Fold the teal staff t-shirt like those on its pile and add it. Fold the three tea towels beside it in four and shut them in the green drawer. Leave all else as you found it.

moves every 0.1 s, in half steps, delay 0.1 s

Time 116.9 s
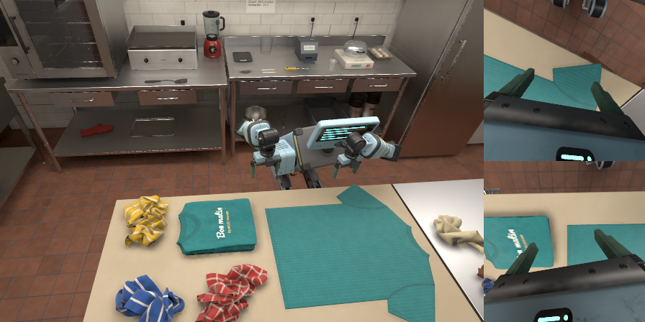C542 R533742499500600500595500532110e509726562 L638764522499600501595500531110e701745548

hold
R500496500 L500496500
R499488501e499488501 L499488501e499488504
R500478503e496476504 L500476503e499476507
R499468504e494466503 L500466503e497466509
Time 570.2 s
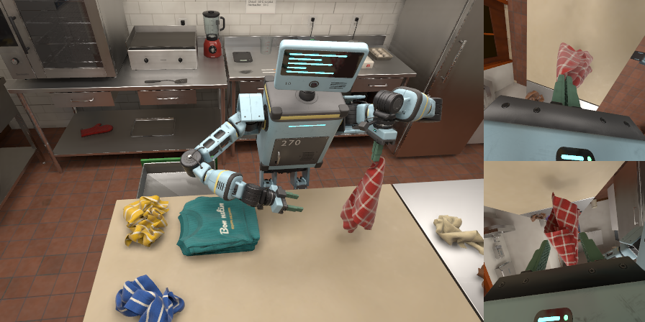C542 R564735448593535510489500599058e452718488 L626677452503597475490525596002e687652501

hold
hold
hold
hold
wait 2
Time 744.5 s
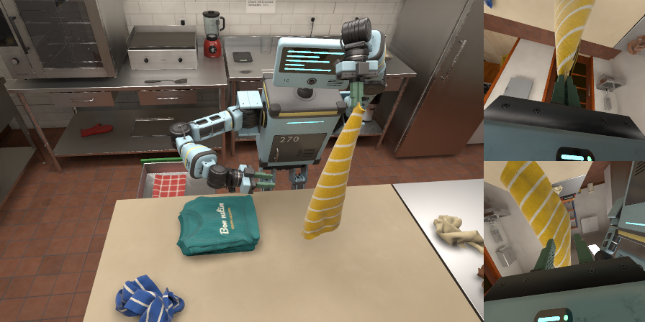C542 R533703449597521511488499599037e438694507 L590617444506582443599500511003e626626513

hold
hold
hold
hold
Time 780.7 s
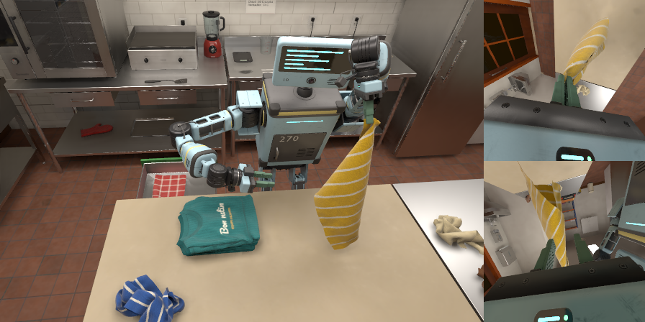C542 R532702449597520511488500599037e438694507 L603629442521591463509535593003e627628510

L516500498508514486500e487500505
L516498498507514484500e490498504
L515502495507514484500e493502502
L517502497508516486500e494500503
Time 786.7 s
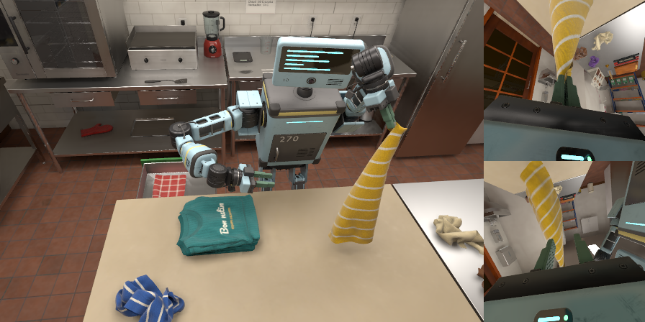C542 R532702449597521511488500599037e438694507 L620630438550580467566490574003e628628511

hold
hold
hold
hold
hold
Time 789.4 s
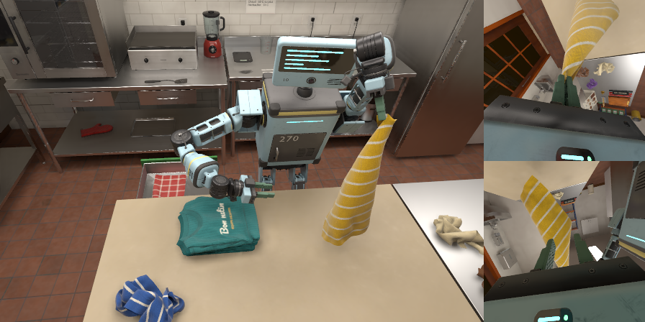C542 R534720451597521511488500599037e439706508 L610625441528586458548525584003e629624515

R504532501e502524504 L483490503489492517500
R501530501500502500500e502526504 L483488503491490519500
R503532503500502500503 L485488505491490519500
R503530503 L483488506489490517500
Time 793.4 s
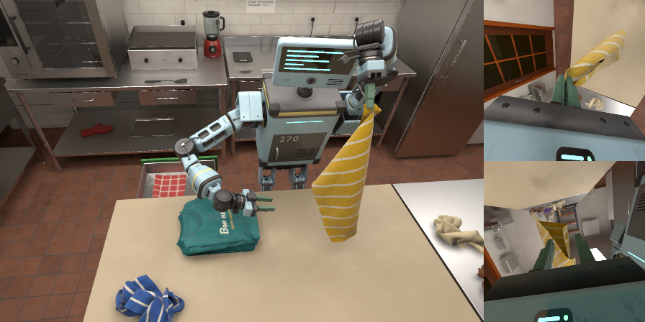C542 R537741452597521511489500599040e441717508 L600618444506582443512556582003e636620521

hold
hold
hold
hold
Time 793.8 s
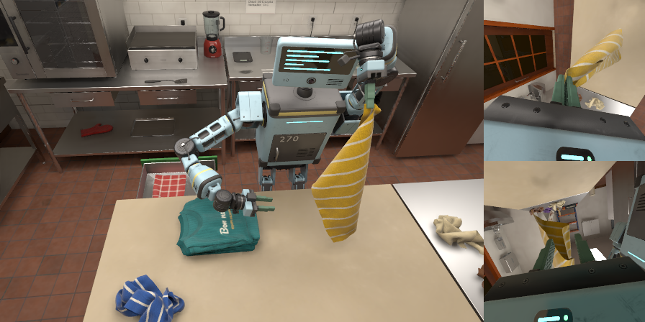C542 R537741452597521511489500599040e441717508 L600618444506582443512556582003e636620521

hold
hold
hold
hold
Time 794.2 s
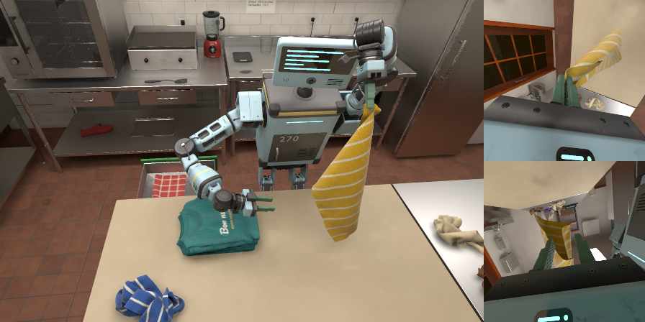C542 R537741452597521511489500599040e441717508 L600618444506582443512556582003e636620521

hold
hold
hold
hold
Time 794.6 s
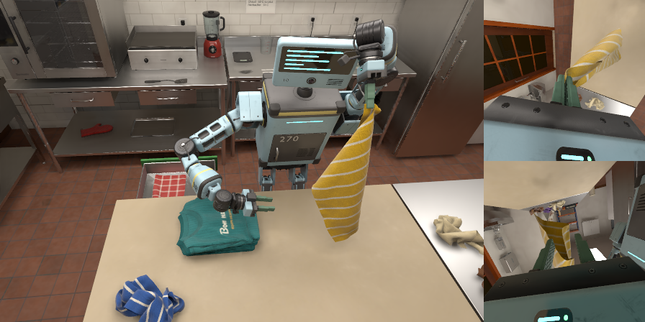C542 R537741452597521511489500599040e441717508 L600618444506582443512556582003e636620521

hold
hold
hold
hold
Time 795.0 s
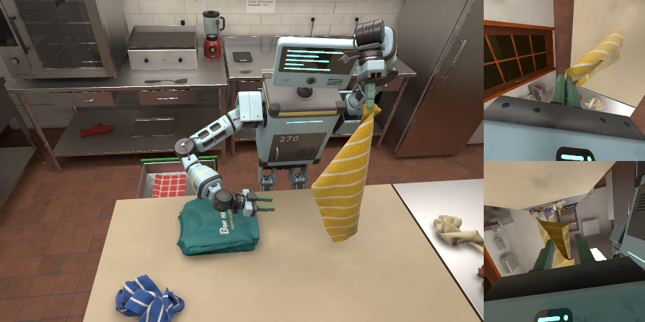C542 R537741452597521511489500599040e441717508 L600618444506582443512556582003e636620521

hold
hold
hold
hold
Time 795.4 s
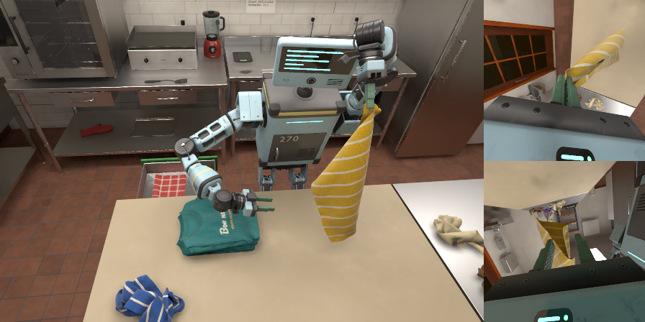C542 R537741452597521511489500599040e441717508 L600618444506582443512556582003e636620521

hold
hold
hold
hold
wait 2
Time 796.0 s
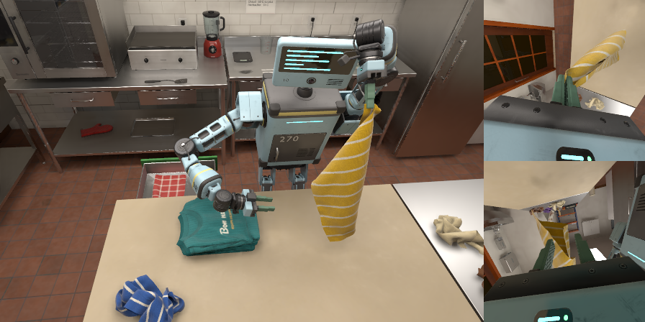C542 R537741452597521511489500599040e441717508 L600618444506582443512556582003e636620521

hold
hold
hold
hold
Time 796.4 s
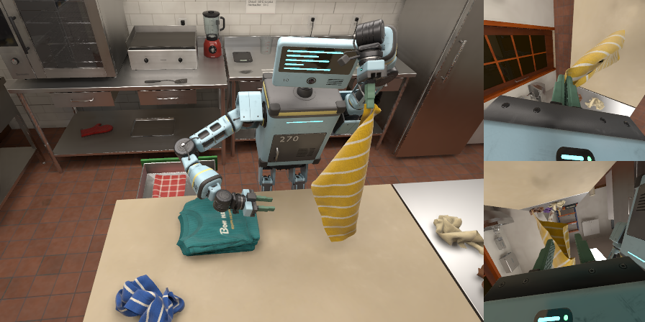C542 R537741452597521511489500599040e441717508 L600618444506582443512556582003e636620521

hold
hold
hold
hold
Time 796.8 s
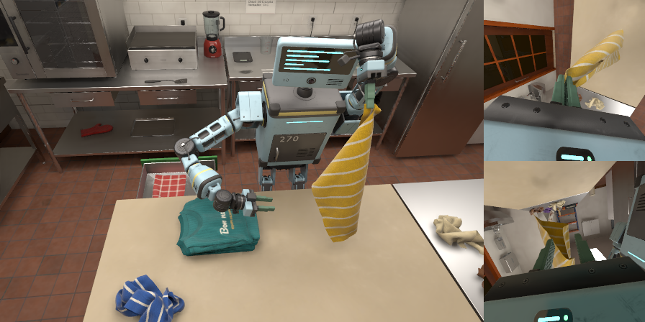C542 R537741452597521511489500599040e441717508 L600618444506582443512556582003e636620521

hold
hold
hold
hold
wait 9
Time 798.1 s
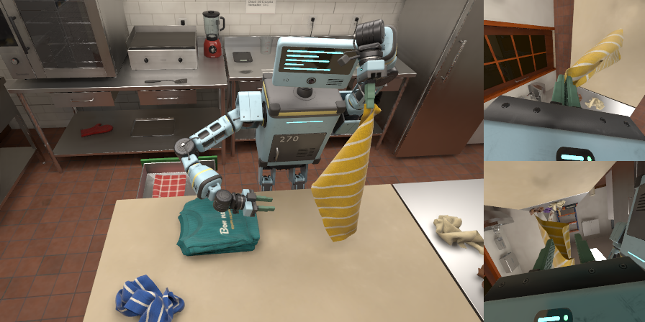C542 R537741452597521511489500599040e441717508 L600618444506582443512556582003e636620521

hold
hold
hold
hold
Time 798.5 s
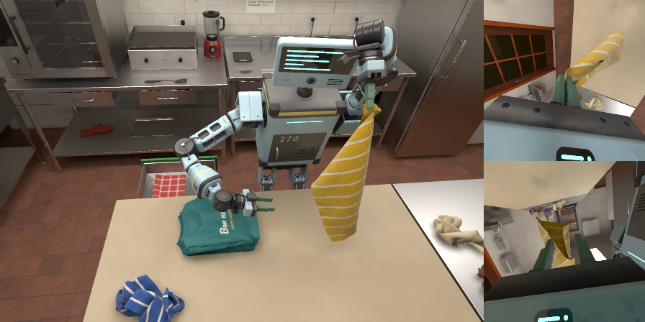C542 R537741452597521511489500599040e441717508 L600618444506582443512556582003e636620521

hold
hold
hold
hold
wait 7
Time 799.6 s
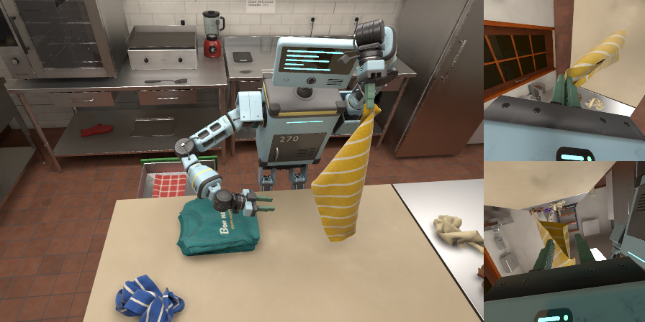C542 R537741452597521511489500599040e441717508 L600618444506582443512556582003e636620521

hold
hold
hold
hold
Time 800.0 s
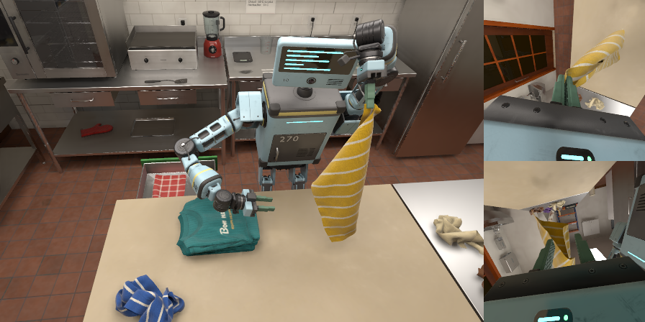C542 R537741452597521511489500599040e441717508 L600618444506582443512556582003e636620521

hold
hold
hold
hold
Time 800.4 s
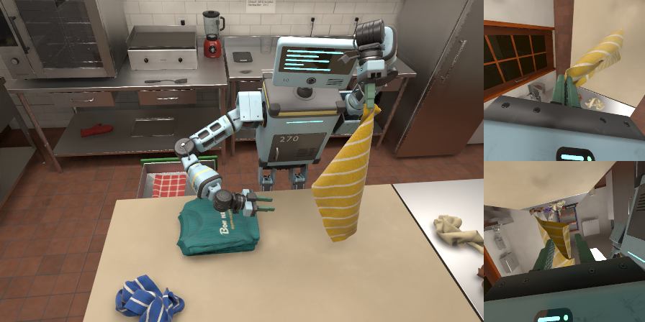C542 R537741452597521511489500599040e441717508 L600618444506582443512556582003e636620521

hold
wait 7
R511500500499498499500
R523498499500498497500
R535496498500496497500
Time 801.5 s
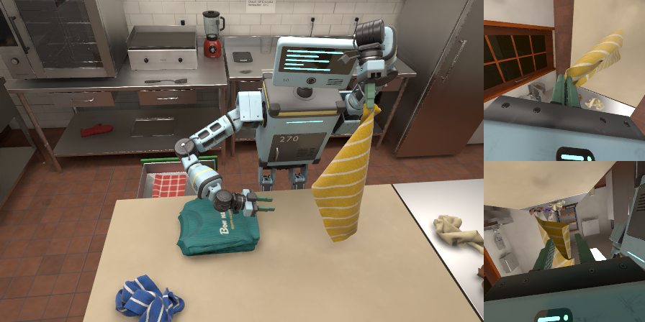C542 R538741452597521511489500599040e442718508 L600618444506582443512556582003e636620521

R545494499500494497500
R548494499501494496500
R548494499501494496503
R548496499500494497500
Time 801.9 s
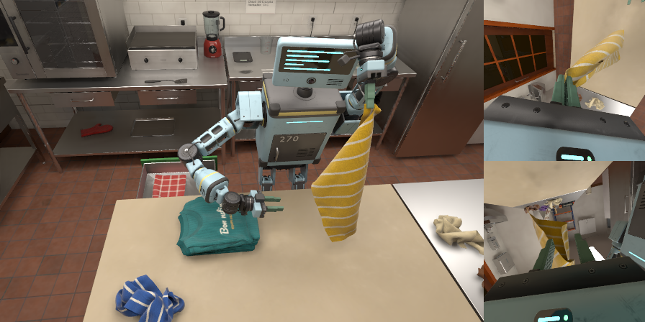C542 R547740452597518515485500599040e447722503 L600618444506582443512556582003e636620521

R548496499500494497500
R548494499501494496500e535528478
R548494499501494496500e536528479
R548496499
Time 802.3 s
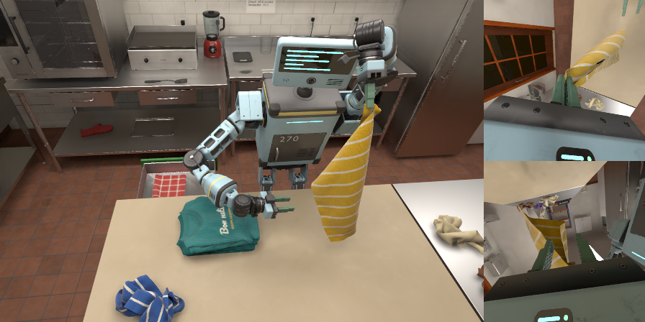C542 R558739451597515520480500598043e454727497 L600618444506582443512556582003e636620521

R547494497500496497500
R547494497501494496500
R548494499501494496500
R548494499500494497500
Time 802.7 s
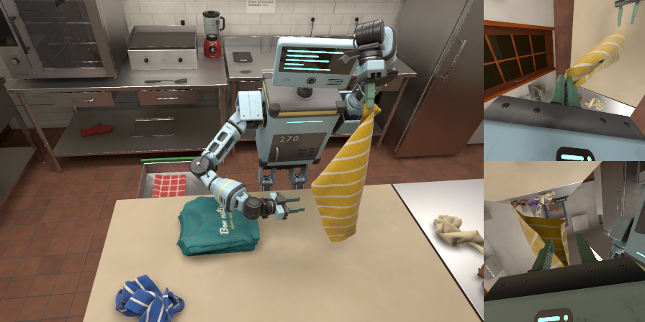C542 R568738451596513524476500597043e462730492 L600618444506582443512556582003e636620521

R547496500500494497500
R547494500501494496500
R545494499500494497500e539502476
R538496498501496499500e532498481
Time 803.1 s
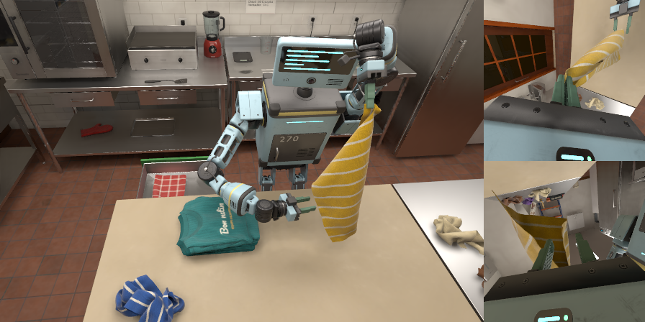C542 R579737450595510529471500596043e471733487 L600618444506582443512556582003e636620521

R527498501501498499500e522500488
R513498501
R503500500
hold
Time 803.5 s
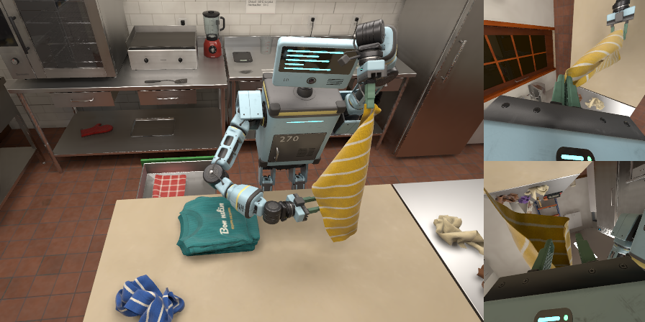C542 R585736450595509531469500595043e476733484 L600618444506582443512556582003e636620521

hold
hold
hold
hold
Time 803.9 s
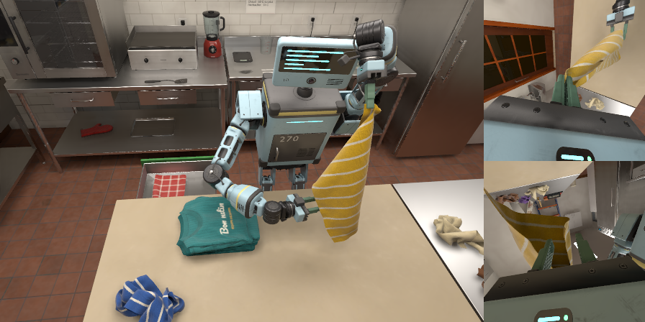C542 R585736450595509531469500595043e476733484 L600618444506582443512556582003e636620521

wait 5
R507500501500498500500
R514500505
R524500509500498500500
R529500511501498499500
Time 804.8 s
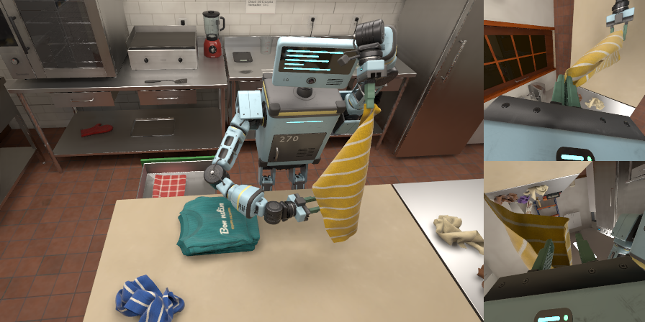C542 R587736451594508532468500595043e477733483 L600618444506582443512556582003e636620521

R530500512
R530502512500498500500
R533500512499496499500
R531500511
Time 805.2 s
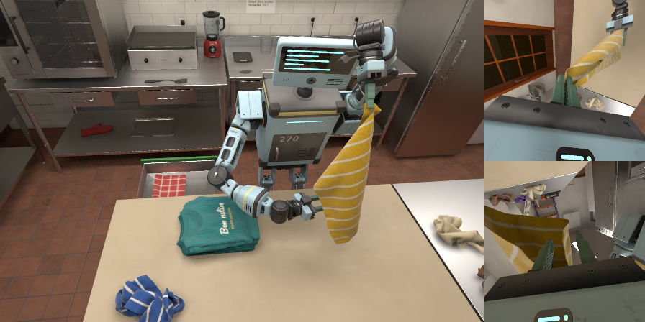C542 R593737453594508533467500594043e482735482 L600618444506582443512556582003e636620521

R524500509
R517500508501500499500e508496494
Re504496496
hold
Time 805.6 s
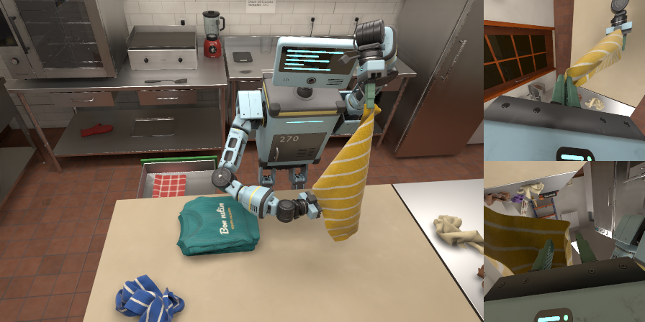C542 R599737455594507534465500594043e486735481 L600618444506582443512556582003e636620521

R500500500
hold
hold
hold
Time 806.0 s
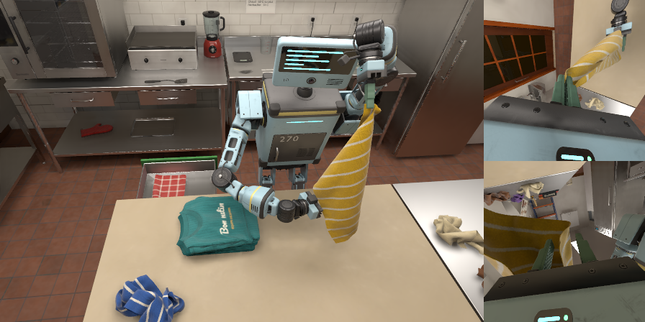C542 R599737455594507534465500594043e486735481 L600618444506582443512556582003e636620521

hold
hold
hold
hold
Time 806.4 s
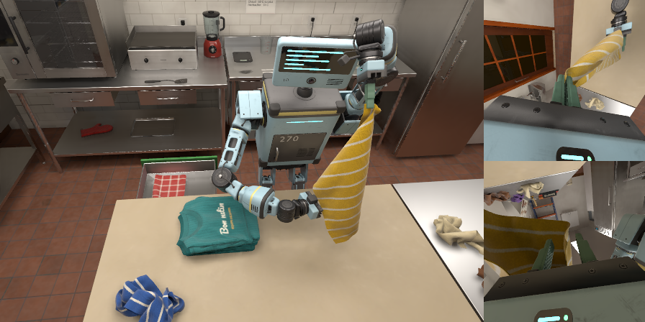C542 R599737455594507534465500594043e486735481 L600618444506582443512556582003e636620521

hold
hold
hold
hold
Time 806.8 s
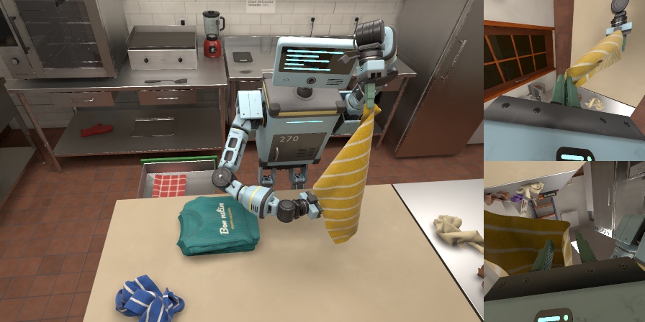C542 R599737455594507534465500594043e486735481 L600618444506582443512556582003e636620521

hold
R494502497499500501488
R491504495
R493504496501500501500
hold
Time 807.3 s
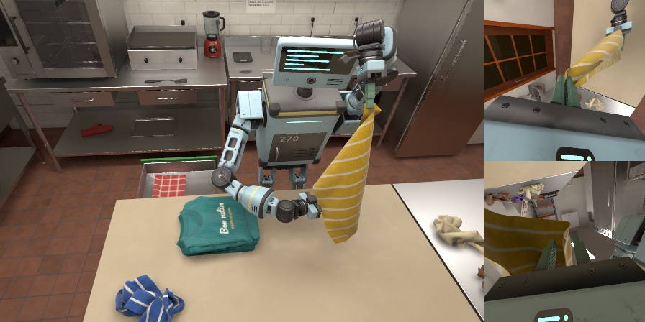C542 R598737455594507534465501594031e485735481 L600618444506582443512556582003e636620521

hold
hold
hold
hold
hold
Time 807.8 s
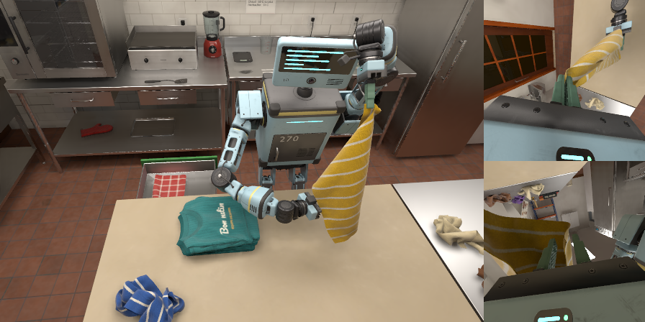C542 R598738454594507534465500594031e485735481 L600618444506582443512556582003e636620521

R500500500500500500469
hold
hold
hold
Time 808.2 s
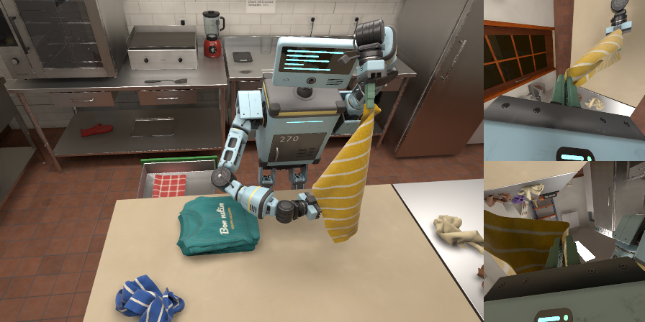C542 R598738454594507534465500594003e485735481 L600618444506582443512556582003e636620521

hold
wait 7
R490500507499502501500 L507504501502494504500
R476500516499504504500 L516510504502488507500
R463502528496506507500 L526516505503480511500
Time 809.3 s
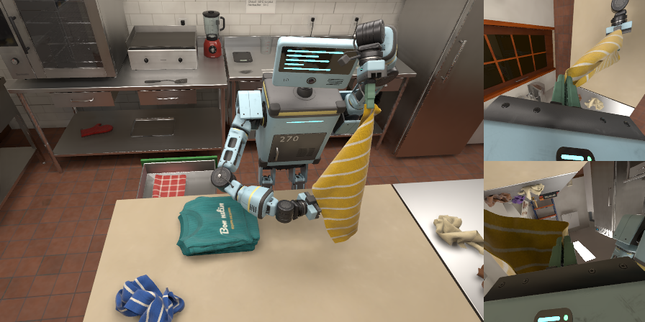C542 R597737455594508534466500594002e484735481 L600618444506582443510556582003e637620521

R454502534497508509500 L531520505505476515500
R451502534497508509500 L533524506505474518500
R451500534496508510500 L534524508505474518500
R454500528496508510500e440468523 L534522508505474515500
